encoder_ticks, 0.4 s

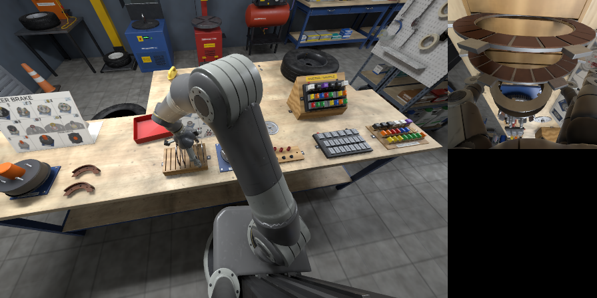R joints -37 31 5 104 -39 68 28, 474 276 76, 3 -30 -95, 99 13 -1, 133, tips 0 -79 176, 30 122 159, 0 77 178, -30 121 160. Torso joints 746. Camera 12 154 745, 58 -2 -82, -4 -100 0
1624,2396,2108,3227,1608,2823,2372,133,0,-79,176,30,122,159,0,77,178,-30,121,160,746

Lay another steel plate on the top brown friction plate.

1624,2395,2109,3227,1608,2822,2372,109,0,-67,176,30,125,156,0,66,178,-30,125,156,746
